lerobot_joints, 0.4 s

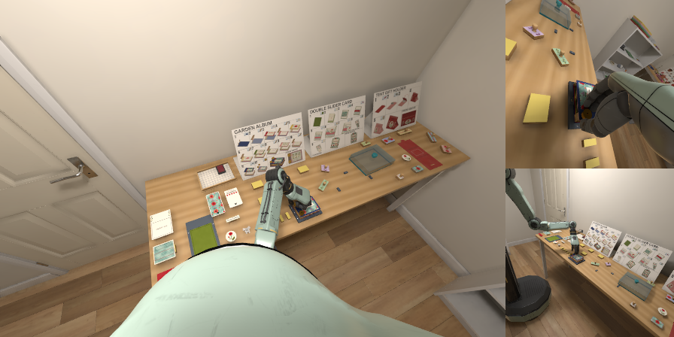R joints 22 16 80 -38 -92 82, 515 -311 60, -1 -1 -100, -30 -95 1, 27, tips 19 33 149, 31 79 150, 8 79 150, -13 49 79. Torso joints 754. Base. Head -10 52. Camera 103 -12 928, 61 -11 -79, -17 -98 0
{"j1.pos": 22.2, "j2.pos": 16.4, "j3.pos": 79.6, "j4.pos": -37.6, "j5.pos": -92.4, "j6.pos": 82.3, "grip.pos": 24, "thumb_x.pos": 19.1, "thumb_y.pos": 33.1, "thumb_z.pos": 148.7, "index_x.pos": 30.6, "index_y.pos": 79.5, "index_z.pos": 149.8, "middle_x.pos": 8.0, "middle_y.pos": 79.3, "middle_z.pos": 149.7, "ring_x.pos": -13.3, "ring_y.pos": 48.7, "ring_z.pos": 78.9, "t1.pos": 754.2, "forward.pos": 0.0, "left.pos": 0.0, "turn_left.pos": 0.0, "pan.pos": -10.1, "tilt.pos": 51.9}

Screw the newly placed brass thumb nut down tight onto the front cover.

{"j1.pos": 27.2, "j2.pos": 6.6, "j3.pos": 92.5, "j4.pos": -27.9, "j5.pos": -72.7, "j6.pos": 48.1, "grip.pos": 24, "thumb_x.pos": 19.4, "thumb_y.pos": 33.1, "thumb_z.pos": 148.7, "index_x.pos": 30.5, "index_y.pos": 79.2, "index_z.pos": 149.8, "middle_x.pos": 8.0, "middle_y.pos": 79.6, "middle_z.pos": 149.6, "ring_x.pos": -13.3, "ring_y.pos": 48.8, "ring_z.pos": 78.4, "t1.pos": 754.3, "forward.pos": 0.0, "left.pos": 0.0, "turn_left.pos": 0.0, "pan.pos": -10.0, "tilt.pos": 51.9}
